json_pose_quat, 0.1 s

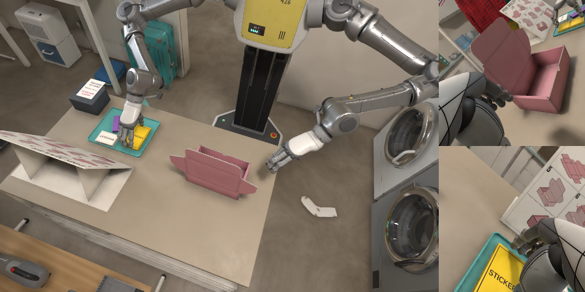R 601 -396 37, 5 -5 -100, 100 0 5, 100, tips 9 -7 134, 25 109 135, 6 109 135, -11 110 131. L 581 202 153, 9 -10 -99, -67 73 -14, 104, tips 9 10 133, 25 -112 135, 6 -113 135, -11 -113 132. Base. Camera 1080 91 896, -53 -14 -84, -32 94 5
{"right": {"position": [0.601, -0.396, 0.037], "rotation": [0.037, 0.706, 0.708, 0.000], "gripper": 0.100, "thumb": [0.009, -0.007, 0.134], "index": [0.025, 0.109, 0.135], "middle": [0.006, 0.109, 0.135], "ring": [-0.011, 0.110, 0.131]}, "left": {"position": [0.581, 0.202, 0.153], "rotation": [0.023, -0.363, 0.929, -0.066], "gripper": 0.104, "thumb": [0.009, 0.010, 0.133], "index": [0.025, -0.112, 0.135], "middle": [0.006, -0.113, 0.135], "ring": [-0.011, -0.113, 0.132]}, "base": [0.000, 0.000, 0.000]}

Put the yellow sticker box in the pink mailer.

{"right": {"position": [0.602, -0.397, 0.025], "rotation": [0.038, 0.706, 0.707, 0.000], "gripper": 0.103, "thumb": [0.008, -0.017, 0.129], "index": [0.025, 0.120, 0.131], "middle": [0.006, 0.120, 0.132], "ring": [-0.011, 0.120, 0.127]}, "left": {"gripper": 0.103, "middle": [0.006, -0.112, 0.135], "ring": [-0.011, -0.112, 0.132]}}
